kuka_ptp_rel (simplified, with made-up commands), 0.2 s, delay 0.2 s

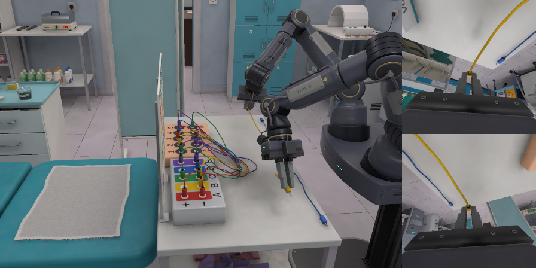R joints 22 37 39 107 -76 88 -27, 440 -309 120, -1 -60 -80, 98 -15 10, 11. L joints 6 36 20 101 -66 83 -26, 452 299 122, -7 60 -79, -96 -26 -12, 11. Torso joints 498. Base. Camera 765 1123 672, -8 -90 -43, -100 8 1

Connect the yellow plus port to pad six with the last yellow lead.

R: PTP_REL {A1 -1.33, A2 1.82, A3 2.40, A4 -8.72, A5 5.43, A6 -1.79, A7 0.14}
R: GRIP(0.0)
L: PTP_REL {A1 1.37, A2 0.91, A3 1.84, A4 -9.29, A5 5.71, A6 -2.23, A7 -1.05}
L: GRIP(0.0)
